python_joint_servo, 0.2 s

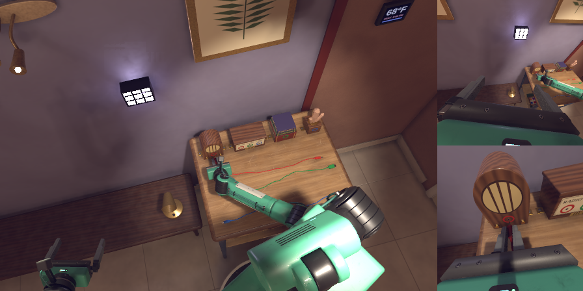R joints 12 1 -20 64 -50 -44 -105, 669 -218 871, 74 -36 -56, -44 -90 -1, 11. L joints -1 70 27 129 -87 64 -9, 501 367 1445, 68 -52 -53, -64 -76 -8, 110. Torso joints 928. Base. Camera 92 154 2381, 37 -26 -89, -64 -77 -5
right.servo_j([0.215, 0.017, -0.341, 1.121, -0.876, -0.763, -1.835])
right.gripper.move(0.011)
left.servo_j([-0.022, 1.219, 0.475, 2.250, -1.521, 1.119, -0.159])
left.gripper.move(0.110)
torso.move(0.928)
base.move(0.000, 0.000, 0.000)

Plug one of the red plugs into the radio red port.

right.servo_j([0.230, 0.017, -0.340, 1.102, -0.874, -0.757, -1.833])
right.gripper.move(0.000)
